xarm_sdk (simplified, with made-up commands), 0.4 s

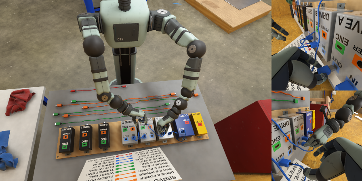R 615 38 996, 66 19 -72, -11 98 15, 21, tips 13 16 104, 13 62 105, 5 36 62, -8 34 56. L 658 164 932, 68 1 -73, -1 100 1, 6, tips 13 -26 104, 13 -52 105, 5 -38 52, -9 -36 47. Base. Camera 830 -54 1778, -48 10 -87, 12 99 4
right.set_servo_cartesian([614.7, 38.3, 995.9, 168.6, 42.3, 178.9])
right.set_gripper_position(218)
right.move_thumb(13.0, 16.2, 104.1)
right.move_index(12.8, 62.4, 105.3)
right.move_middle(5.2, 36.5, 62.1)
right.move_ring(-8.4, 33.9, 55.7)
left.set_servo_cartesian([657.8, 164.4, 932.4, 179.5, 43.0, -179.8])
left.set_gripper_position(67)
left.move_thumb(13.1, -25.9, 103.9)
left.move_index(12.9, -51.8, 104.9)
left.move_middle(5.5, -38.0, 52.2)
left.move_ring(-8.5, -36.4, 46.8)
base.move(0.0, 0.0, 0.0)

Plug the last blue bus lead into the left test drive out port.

right.set_servo_cartesian([614.5, 38.2, 996.0, 168.6, 42.3, 179.0])
right.set_gripper_position(215)
right.move_thumb(12.9, 16.5, 104.1)
right.move_index(13.1, 62.4, 105.2)
right.move_middle(5.1, 35.8, 62.0)
right.move_ring(-8.3, 33.9, 55.8)
left.set_servo_cartesian([657.0, 163.9, 930.6, 179.5, 43.0, -179.8])
left.set_gripper_position(0)
left.move_thumb(14.1, -36.9, 100.9)
left.move_index(15.0, -40.3, 101.4)
left.move_ring(-8.5, -36.0, 47.2)
base.move(0.0, 0.2, 0.0)
